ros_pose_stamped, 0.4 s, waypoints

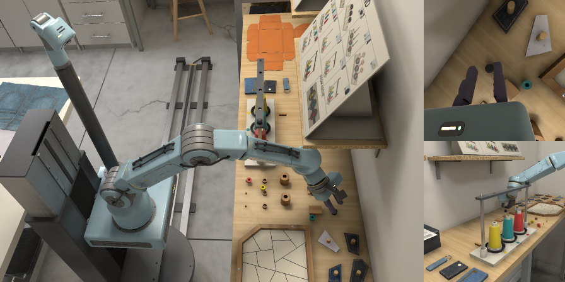R 751 -50 47, 48 -37 -80, -60 -80 0, 30. Base. Camera 538 -698 1169, -13 63 -77, 99 9 -10
pose: {position: {x: 0.7513, y: -0.0498, z: 0.0469}, orientation: {x: 0.898, y: -0.302, z: 0.303, w: 0.102}}
gripper: {position: 0.0299}
base: {forward: 0.0000, left: 0.0000, turn_left: 0.000}

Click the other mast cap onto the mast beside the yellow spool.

pose: {position: {x: 0.7546, y: -0.0454, z: 0.0183}, orientation: {x: 0.898, y: -0.302, z: 0.304, w: 0.102}}
base: {forward: 0.0000, left: 0.0001, turn_left: 0.000}
